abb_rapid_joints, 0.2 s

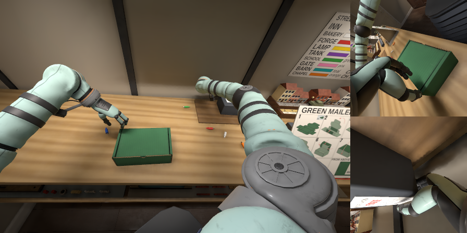R joints 65 68 -81 47 68 -94 5, 460 -722 930, -58 -82 1, 52 -38 -76, 28, tips 13 19 105, 18 59 106, 3 60 106. L joints 84 16 -48 58 134 -109 -42, 508 -71 980, 9 -5 -99, 65 76 2, 38, tips 13 -14 105, 17 -64 106, 3 -65 105. Torso joints 237. Base. Head -35 39. Camera 133 -53 1364, 54 -45 -71, -57 -81 8
T_ROB_R: MoveAbsJ [65.4,68.5,-80.5,46.9,67.7,-94.5,5.0], vmax, fine, tool0;
T_ROB_R: g_MoveTo 28.3;
T_ROB_R: Set_thumb [12.9,18.9,104.7];
T_ROB_R: Set_index [17.7,59.4,105.5];
T_ROB_R: Set_middle [3.5,60.2,105.8];
T_ROB_L: MoveAbsJ [84.3,15.8,-47.7,58.3,133.8,-108.8,-41.8], vmax, fine, tool0;
T_ROB_L: g_MoveTo 38.3;
T_ROB_L: Set_thumb [12.8,-13.6,104.8];
T_ROB_L: Set_index [17.4,-64.4,105.7];
T_ROB_L: Set_middle [3.2,-64.6,105.0];
Set_torso [237.0];
Set_base [0.0,0.0,0.0];
Set_head [-35.4,39.1];

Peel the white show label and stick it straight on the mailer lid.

T_ROB_R: MoveAbsJ [65.4,68.6,-80.5,46.9,67.7,-94.4,4.9], vmax, fine, tool0;
T_ROB_R: g_MoveTo 28.6;
T_ROB_R: Set_thumb [12.9,18.6,104.8];
T_ROB_R: Set_index [17.7,59.6,105.5];
T_ROB_L: g_MoveTo 38.4;
T_ROB_L: Set_thumb [12.9,-13.4,104.8];
T_ROB_L: Set_index [17.4,-64.2,105.7];
T_ROB_L: Set_middle [3.2,-65.0,104.8];
